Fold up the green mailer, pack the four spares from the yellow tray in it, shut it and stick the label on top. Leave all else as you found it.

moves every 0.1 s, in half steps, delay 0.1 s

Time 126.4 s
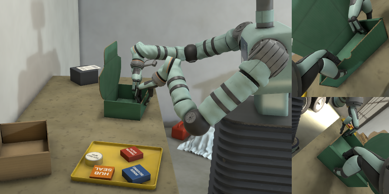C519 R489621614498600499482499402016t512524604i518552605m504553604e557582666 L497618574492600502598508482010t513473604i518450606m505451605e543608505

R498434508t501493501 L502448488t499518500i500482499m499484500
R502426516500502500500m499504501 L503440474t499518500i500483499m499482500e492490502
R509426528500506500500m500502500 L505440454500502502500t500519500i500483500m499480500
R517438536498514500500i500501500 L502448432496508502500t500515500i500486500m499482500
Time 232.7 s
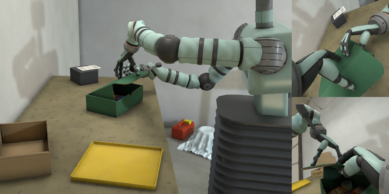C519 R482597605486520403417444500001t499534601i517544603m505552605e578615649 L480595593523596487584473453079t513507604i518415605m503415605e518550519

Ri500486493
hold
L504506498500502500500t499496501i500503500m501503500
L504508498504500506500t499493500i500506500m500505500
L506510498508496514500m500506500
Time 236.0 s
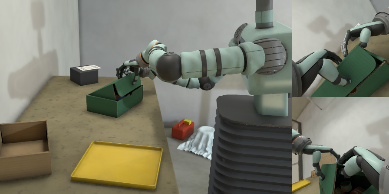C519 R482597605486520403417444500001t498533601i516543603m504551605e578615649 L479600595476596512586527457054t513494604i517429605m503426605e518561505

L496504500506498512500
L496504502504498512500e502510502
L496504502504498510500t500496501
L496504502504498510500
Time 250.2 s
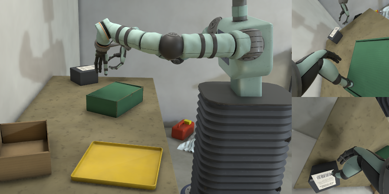C519 R450608692409540502535582455029t513519604i518560605m504560605e546598712 L453591590506599489547488412068t513501605i517421605m504421606e521551536

R488500510523486523500
R490500510523486523500
R490500510521486523500e514516498
R488500510521486523500
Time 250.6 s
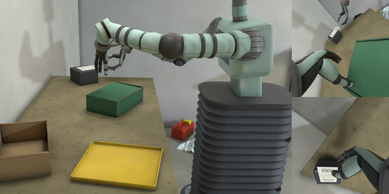C519 R446608695402522496522594476029t513519604i518560605m504560605e550602713 L453591590506599489547488412068t513501605i517421605m504421606e521551536

R488502510523486521500
R488504508523488521500
R486504506519488521500
R488510504514490516500
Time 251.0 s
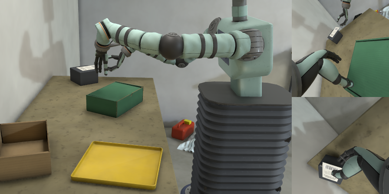C519 R443609697401508489509599491029t513519604i518560605m504560605e552603713 L453591591506599489547488412068t513501605i517421605m504421606e521551536

R488514500510494512500
R490514496506496508500
R494510494
R500504496
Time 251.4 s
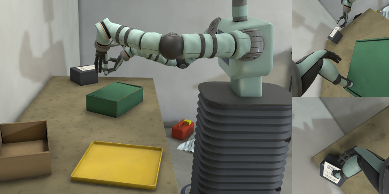C519 R440612697401500484500600500029t513519604i518560605m504560605e553605713 L453591591506599489547488412068t513501605i517421605m504421606e521551536

hold
hold
R502496498
R500496498
R494498500
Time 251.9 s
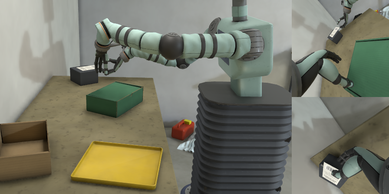C519 R440613697401500484500600500029t513519604i518560605m504560605e553605713 L453591591506599489547488412068t513501605i517421605m504421606e521551536

R488502500500498500500
R480502495
R474502489500498500500e472478497
R478498487
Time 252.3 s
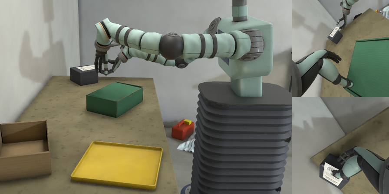C519 R437614696401500483500600500029t513519604i518560605m504560605e551603712 L453591591506599489547488412068t513501605i517421605m504421606e521551536

R486496488
hold
hold
hold
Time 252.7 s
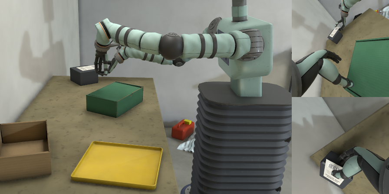C519 R433614694402500482500600500029t513519604i518560605m504560605e547601711 L453591590506599489547488412068t513501605i517421605m504421606e521551536

hold
hold
R502496500
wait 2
Rt500502500i500498500m500497500
Rt500504500i500496500m500495500
Rt500504500m500495500
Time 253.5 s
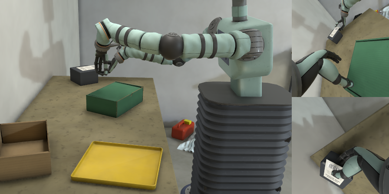C519 R433614694402500482500600500028t513519604i518560605m504560605e547601711 L453591591506599489547488412068t513501605i517421605m504421606e521551536

Rt500505500i500496500m500495500
Rt500504500i500496500m500495500
Rt500504500m500495500
Rt500504500i500496500m500495500
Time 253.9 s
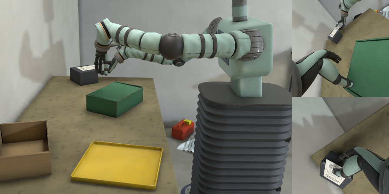C519 R433614694402500482500600500017t513524605i518555605m504553605e547601711 L453591590506599489547488412068t513501605i517421605m504421606e521551536

Rt500504500i500496500m500495500
Rt500504500i500496500m500495500
Rt500505500i500496500m500495500
Rt500505500i500496500m500495500
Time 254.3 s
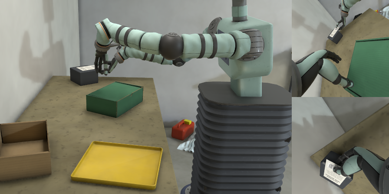C519 R433614694402500482500600500008t513529605i518550605m504547605e547601711 L453591590506599489547488412068t513501605i517421605m504421606e521551536

Rt500505500i500496500m500496500
Ri500496500
Rt500500499i500495500
Rt500503499i500498500
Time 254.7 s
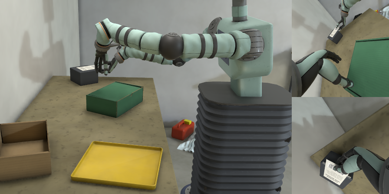C519 R433614694402500482500600500000t513532605i518546605m503543606e547601711 L453591590506599489547488412068t513501605i517421605m504421606e521551536

Rt500507498i500498499m500497499
Rt501509497i500498498m500497498
Rm500496498
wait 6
R504492500
